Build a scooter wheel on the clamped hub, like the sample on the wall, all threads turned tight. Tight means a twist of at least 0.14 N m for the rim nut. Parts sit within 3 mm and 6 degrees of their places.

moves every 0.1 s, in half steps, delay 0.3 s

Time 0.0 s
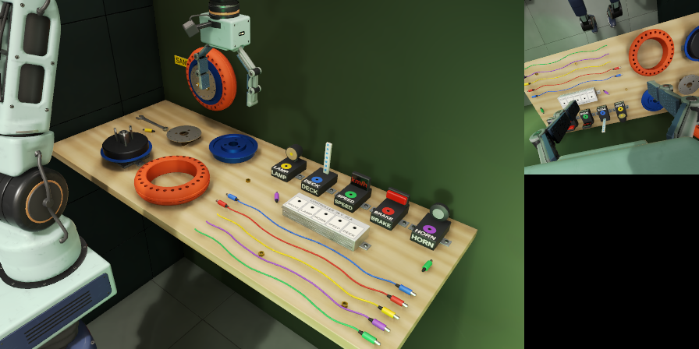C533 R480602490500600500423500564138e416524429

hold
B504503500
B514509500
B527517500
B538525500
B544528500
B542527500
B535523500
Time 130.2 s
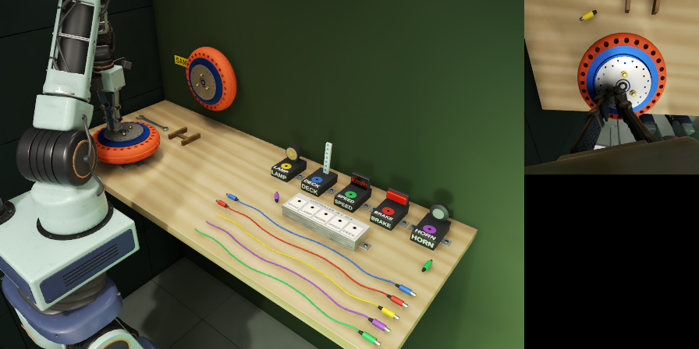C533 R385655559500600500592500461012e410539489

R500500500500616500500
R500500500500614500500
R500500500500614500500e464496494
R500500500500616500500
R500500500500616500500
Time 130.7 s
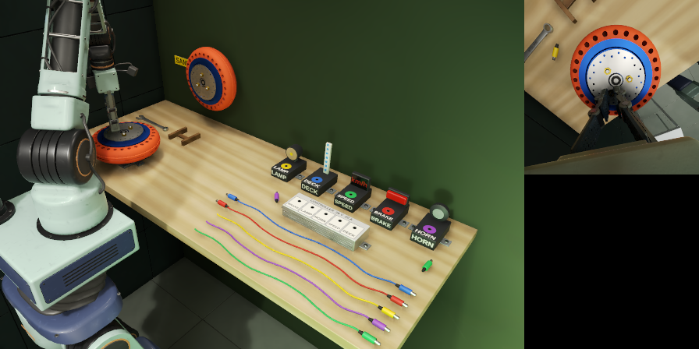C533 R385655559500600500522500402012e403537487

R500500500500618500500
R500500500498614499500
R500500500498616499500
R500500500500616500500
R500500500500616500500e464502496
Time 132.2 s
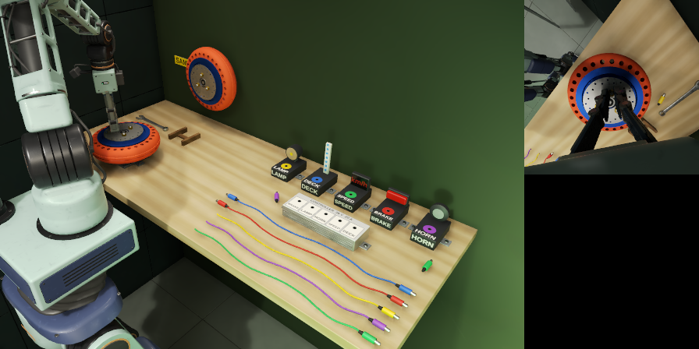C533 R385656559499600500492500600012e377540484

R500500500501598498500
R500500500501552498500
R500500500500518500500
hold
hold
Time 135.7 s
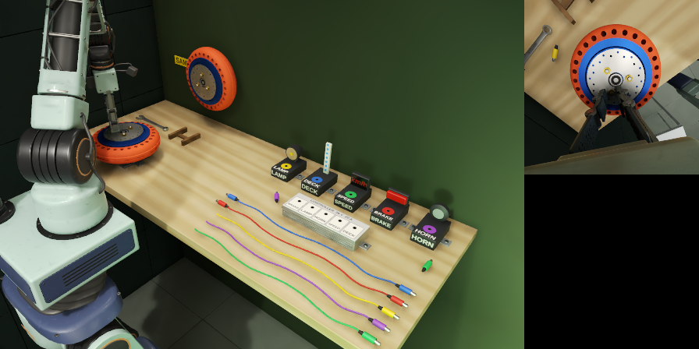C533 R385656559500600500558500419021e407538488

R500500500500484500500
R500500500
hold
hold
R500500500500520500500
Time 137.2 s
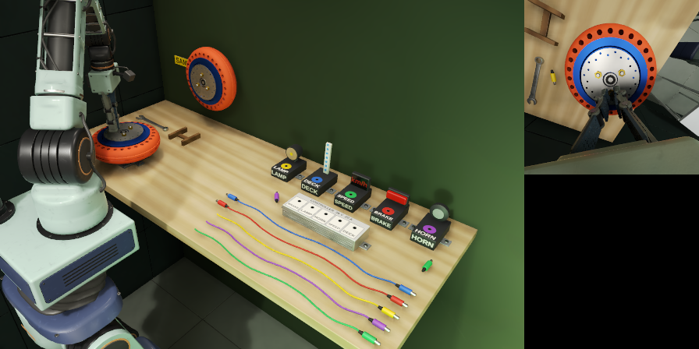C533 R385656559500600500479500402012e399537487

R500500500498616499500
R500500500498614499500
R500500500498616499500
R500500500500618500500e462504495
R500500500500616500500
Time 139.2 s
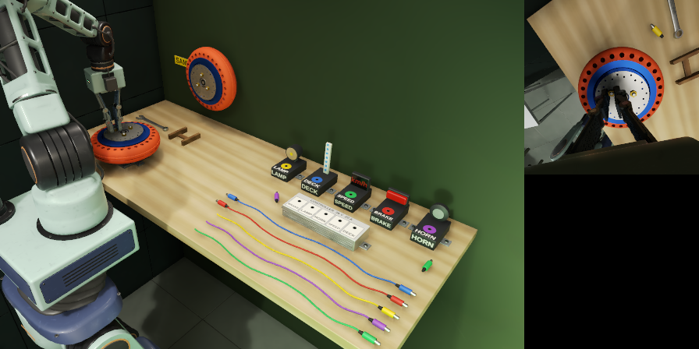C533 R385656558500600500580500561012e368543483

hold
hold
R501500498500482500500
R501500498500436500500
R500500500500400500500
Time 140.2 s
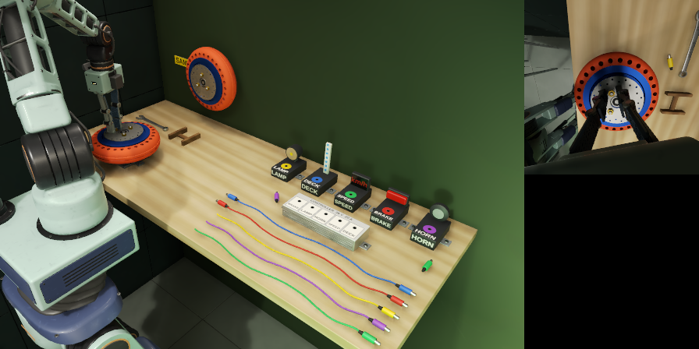C533 R385656559500600500507500600021e376540484

R500500500499384502500
R502500501500384500500
R500500500500384500500
R498500499500384500500
R500500500500382500500
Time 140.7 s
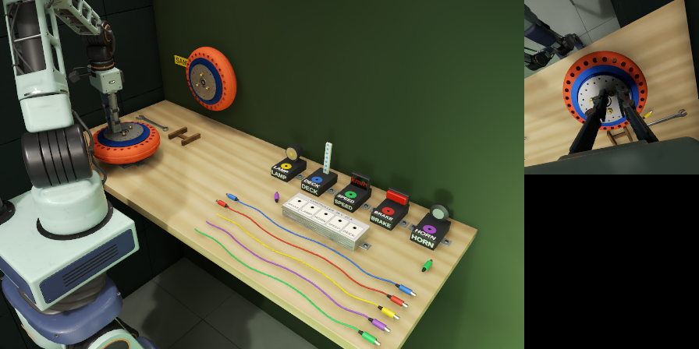C533 R385656559500600500420500560021e385538485

R502500501499384502500e526498503
R500500500499384502500
R500500500500386500500
R500500500502384501500
R500500500502386501500
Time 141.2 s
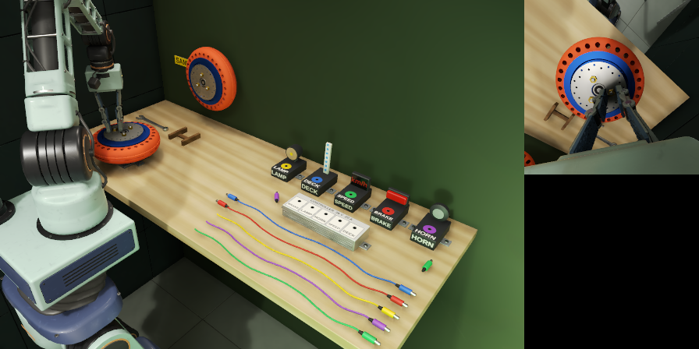C533 R385656559500600500410500457021e393537486

R501500498500384500500
R500500500500384500500
R500500500500384500500
R500500500500384500500
R500500500500384500500e527506506
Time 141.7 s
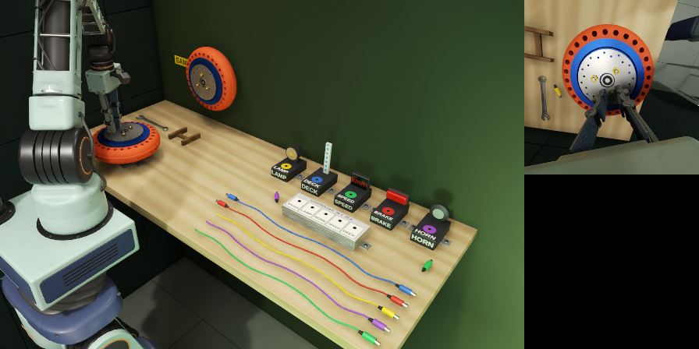C533 R385656559500600500497500400021e402537487

R500500500499386502500
R500502500499402502479
R502502501500446500500
hold
hold
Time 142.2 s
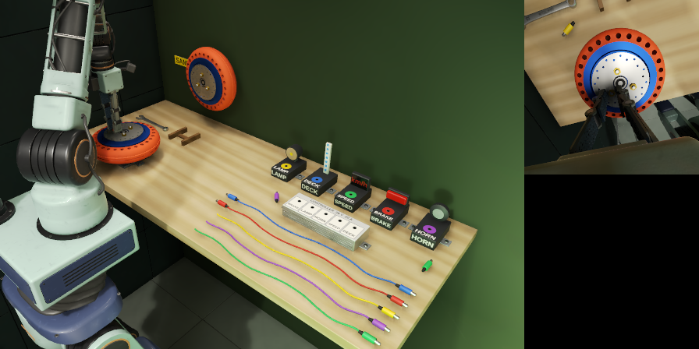C533 R385656559500600500586500449021e411539489

hold
hold
R500498500500518500500
R500500500500564500500
R500500500500600500500
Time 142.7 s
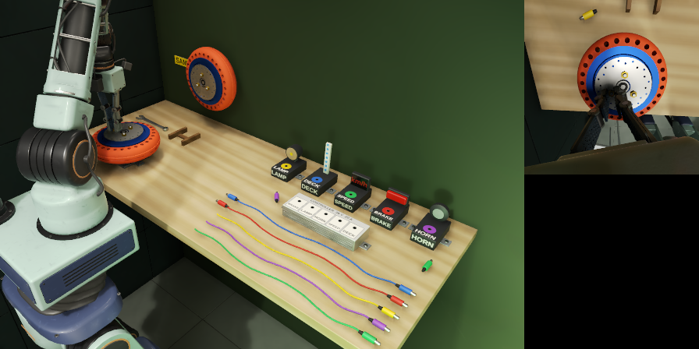C533 R385656559500600500593500462012e411539489

R500500500500614500500
R498500499500616500500
R498500499498616499500e460494493
R498500499498618499500
R498500499498616499500
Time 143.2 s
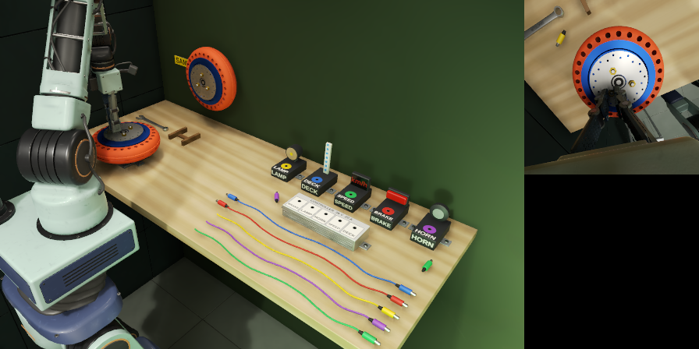C533 R385656559500600500543500410012e405538488

R500500500498614499500
R500500500498616499500
R499500502498616499500
R499500502501616498500
R499500502501618498500
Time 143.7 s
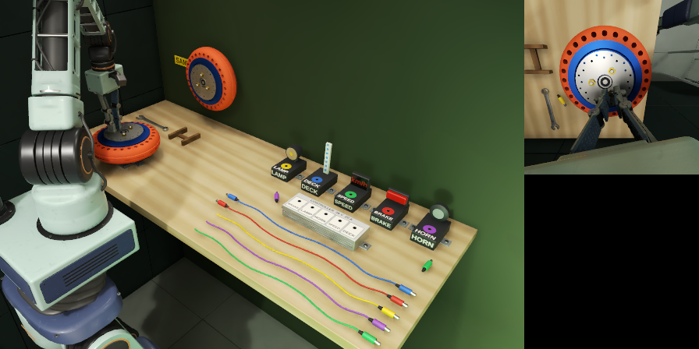C533 R385656559499600500439500421012e396537486

R499498502500616500500
R499498502500616500500e462504495
R499498502500616500500
R499498502500614500500
R499498502500614500500
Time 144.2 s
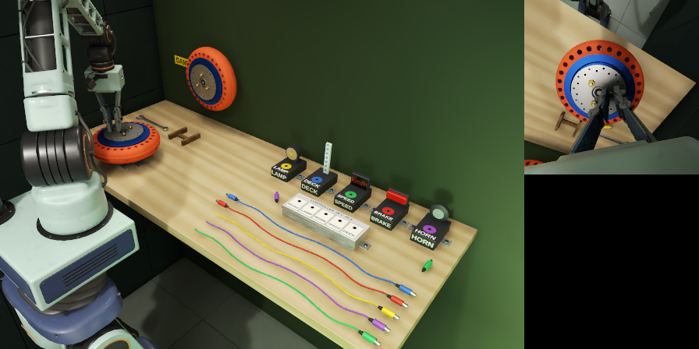C533 R385656558500600500402500518012e387538485

R499498502498618499500
R500498500498616499500
R500498500501616498500
R500498500501616498500
R500498500498616499500e459516498
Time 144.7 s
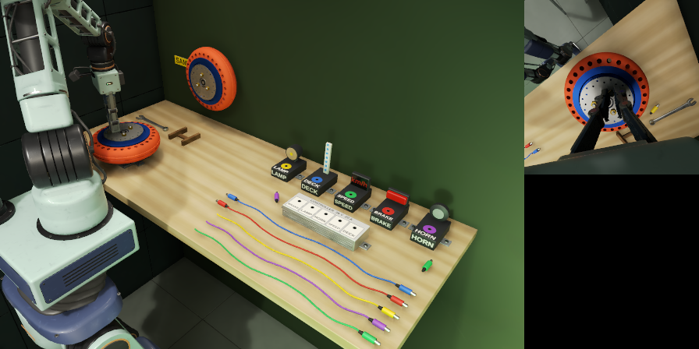C533 R385656559499600500481500598012e379540484

R500498500498616499500
R500498500501598498500
R500498500501552498500
hold
R500498500500502500500
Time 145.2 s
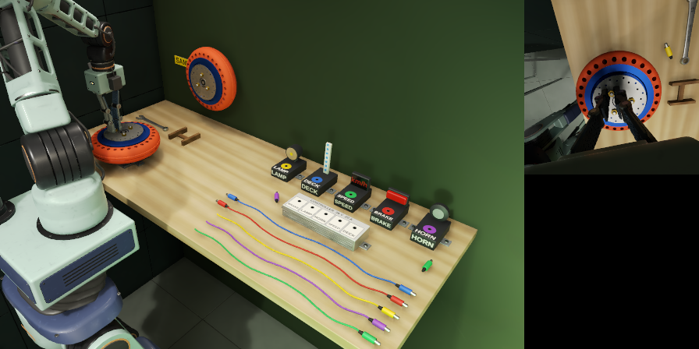C533 R385656559499600500570500572012e369543484

hold
R500498500500500500510
R500498500500500500509
hold
hold
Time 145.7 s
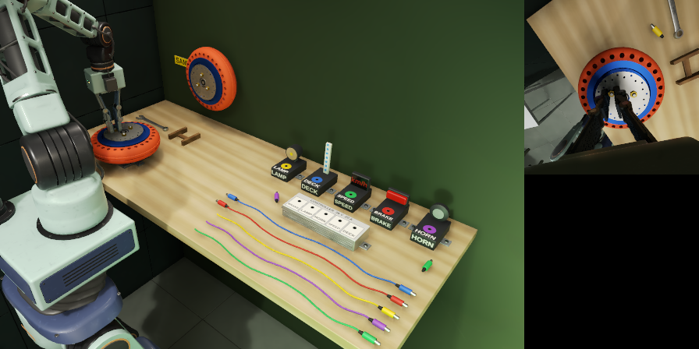C533 R385656559500600500579500561014e368543484

R500500500500482500500
R500500500500438500500
R502500501500404500500
R500500500500392500500
R500500500500388500500
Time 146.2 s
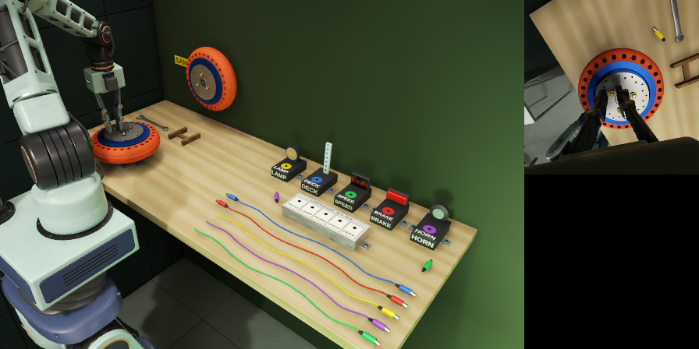C533 R385656559500600500565500576021e370542484

R501498498500388500500
R500498500500388500500e529492502
R500500500500390500500
R500500500500390500500
R501500498499388502500
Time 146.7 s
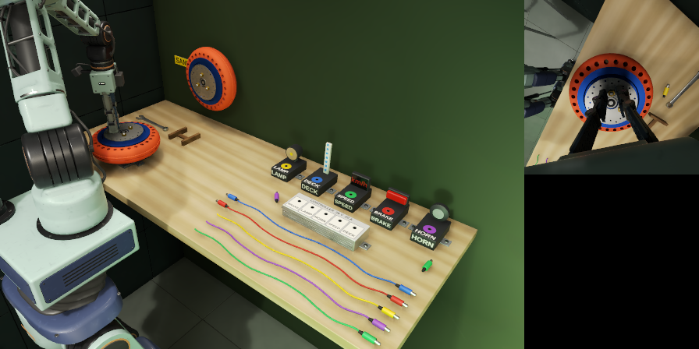C533 R385656559500600500468500595021e379539484

R500500500499388502500
R500500500500390500500
R500500500500390500500
R500500500500388500500e524498503
R500500500500388500500
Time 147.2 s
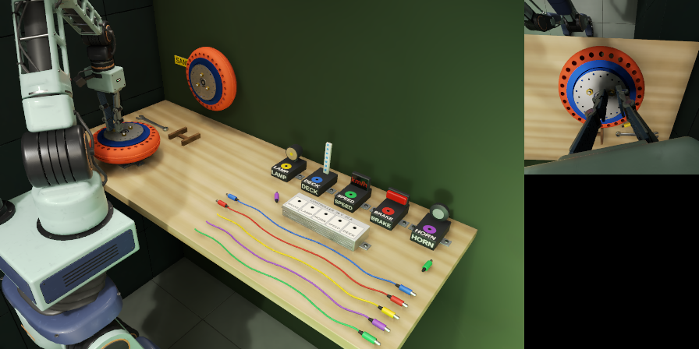C533 R385656559500600500402500520021e388538485

R500500500500390500500
R500500500499390502500
R500500500499388502500
R500502500500388500500
R500502500502388501500
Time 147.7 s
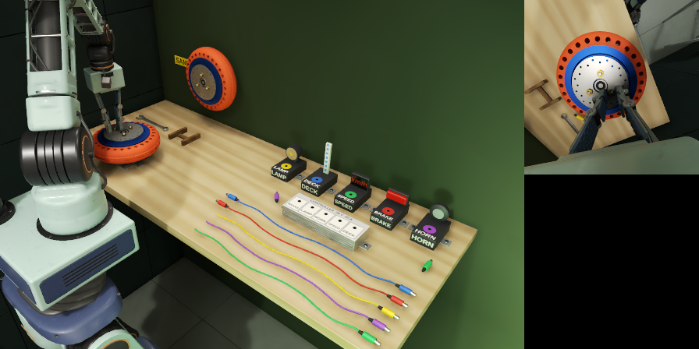C533 R385656559500600500434500425021e396537486

R500500500500406500479
R500500500500448500500
R500500500
hold
hold
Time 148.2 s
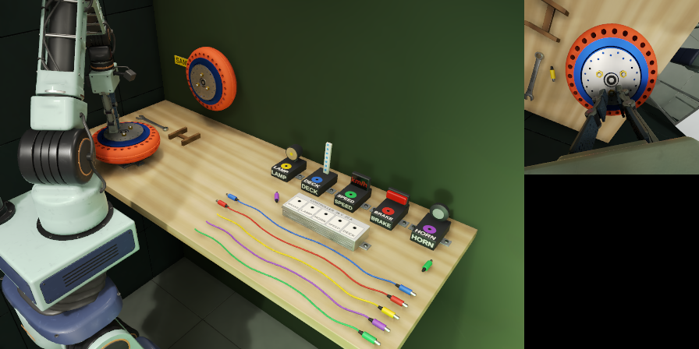C533 R385656559500600500513500401016e403538488

hold
R500500500500518500500e488498499
R500500500500562500500
R500500500500598500500
R500500500500612500500
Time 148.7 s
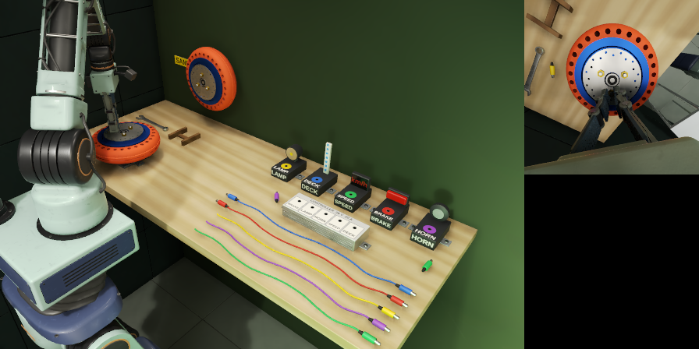C533 R385656559500600500509500400012e402538487

R500500500500610500500
R500500500500614500500
R500500500500614500500
R500500500498612499500
R500500500498610499500e464504496
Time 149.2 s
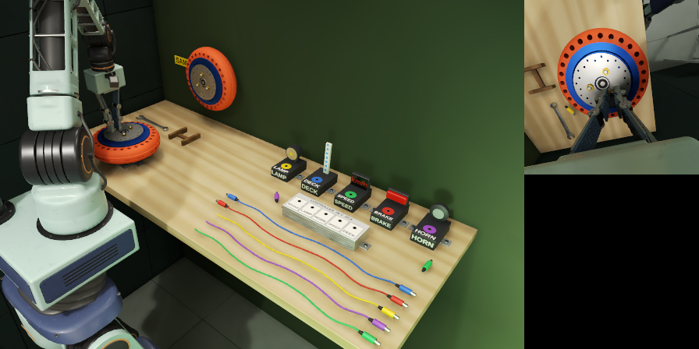C533 R385656559500600500422500438012e395537486

R500500500500612500500
R500500500500614500500
R500498500500614500500
R500498500498614499500
R500498500498610499500
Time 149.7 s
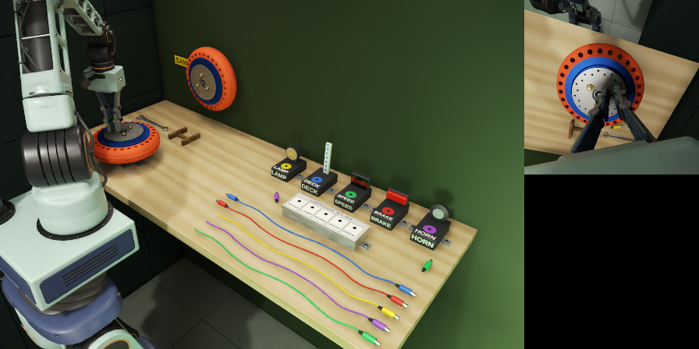C533 R385656559500600500407500538012e386538485

R500498500500612500500
R500498500501614498500e459510497
R500498500499612498500
R500498500498612499500
R500498500500600500500
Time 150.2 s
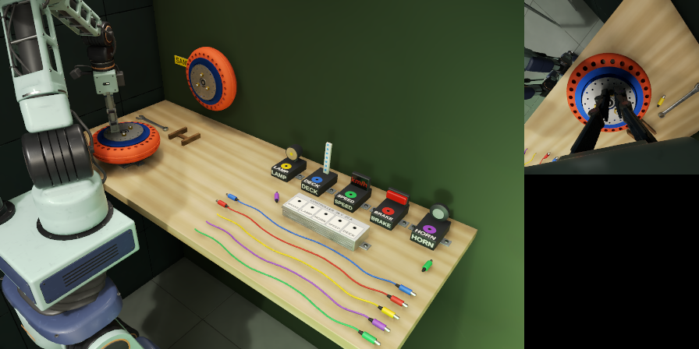C533 R385656559500600500498500600012e378540484

R500498500501570498500
R500498500501546498500
R500498500500536500500
R500498500500534500500
R500498500500534500500
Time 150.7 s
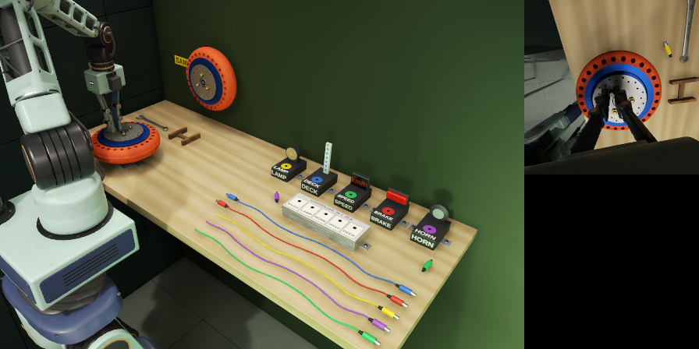C533 R385656559500600500562500579012e371542484

R500498500500534500500
R500498500500534500500
R500498500500536500500
R500498500500536500500
R500498500500532500500
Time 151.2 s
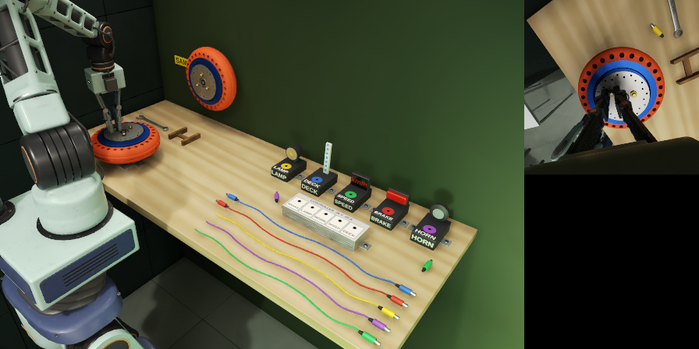C533 R385656559500600500583500555012e368543484

R500500500500488500500
hold
hold
hold
hold
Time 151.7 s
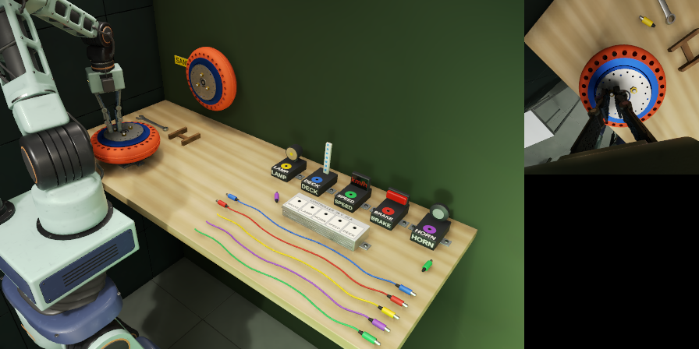C533 R385656559499600500588500548012e368544484

R500500500500498500510
R500500500500500500509
hold
hold
R500492500500498500540
R500470500500498500540
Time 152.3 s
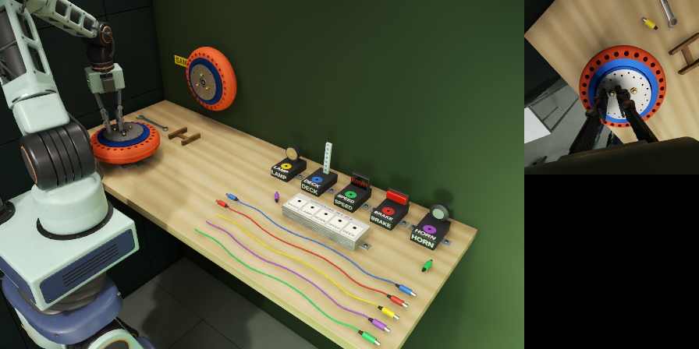C533 R385656559499600500588500548021e368544484

R499448504500500500540
R499432512500500500540
R496428520498500499533
R497432526
R496444528
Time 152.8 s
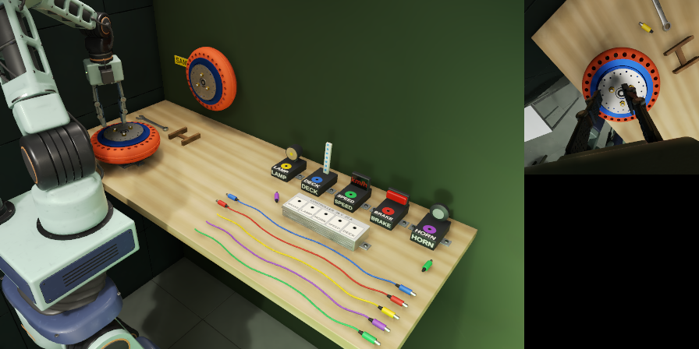C533 R385646560500600501587500549061e369541481

R495460524
R498478514500500500500
R498490506
hold
hold
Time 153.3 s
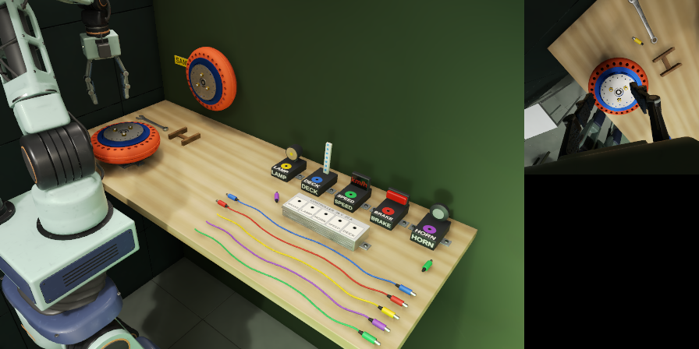C533 R384633566500600500588500548080e371541482

hold
hold
hold
hold
hold
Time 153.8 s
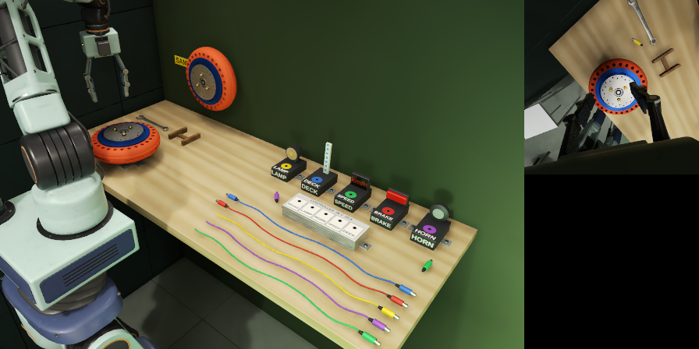C533 R384633566500600500588500548080e371541482

hold
hold
hold
hold
hold
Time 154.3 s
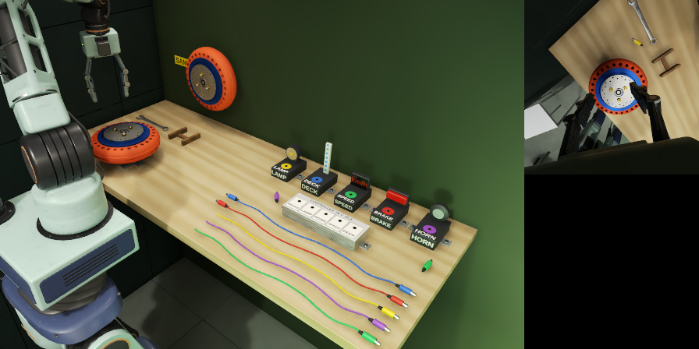C533 R384633566500600500588500548080e371541482

done
